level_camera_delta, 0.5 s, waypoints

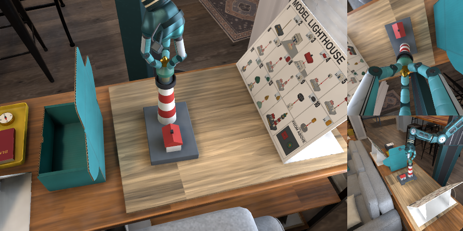R -26 514 556, 0 100 1, -80 -1 59, 18, tips 0 -17 152, 14 8 152, -16 9 152. Base. Camera 792, 0 80 60, 100 1 0

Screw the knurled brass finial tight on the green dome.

R501500500499602500484t500508496i489494494m511494494 B500500500
